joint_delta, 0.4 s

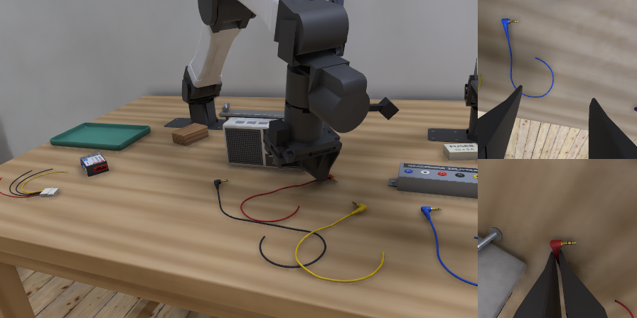R joints 49 48 62 83 89 97, 299 45 14, -16 -16 -97, 72 65 -23, 6. L joints 1 23 76 79 91 3, 399 295 127, 4 1 -100, -4 100 1, 75. Camera 895 183 318, -83 -40 -40, -39 92 -10

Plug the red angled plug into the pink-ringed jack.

R500501485501500492495
